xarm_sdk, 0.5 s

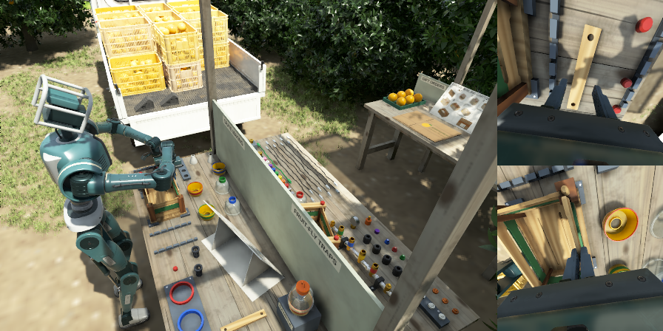R 444 12 159, -1 -1 -100, 100 -2 -1, 5. L 407 239 60, 0 0 -100, 7 100 0, 48. Base. Camera 243 -1412 1297, 34 72 -61, 90 -43 0
right.set_servo_cartesian([444.2, 12.4, 159.1, -179.6, 0.5, 89.0])
right.set_gripper_position(37)
left.set_servo_cartesian([407.1, 239.0, 60.4, 179.8, 0.1, 175.9])
left.set_gripper_position(373)
base.move(0.0, 0.0, 0.0)

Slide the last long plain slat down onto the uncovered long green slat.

right.set_servo_cartesian([444.3, 12.8, 146.5, -179.7, 0.4, 89.0])
right.set_gripper_position(0)
left.set_servo_cartesian([407.0, 239.0, 60.4, 179.8, 0.1, 175.9])
